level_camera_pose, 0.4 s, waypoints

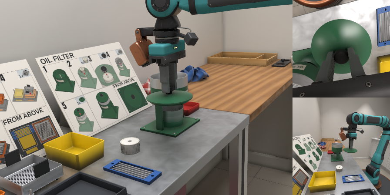R 49 215 854, 0 100 1, -58 1 -81, 27. Camera 401, -2 27 96, 100 6 0
R512554463500600501442501419027

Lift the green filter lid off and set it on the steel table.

R512581456500600500442500419000
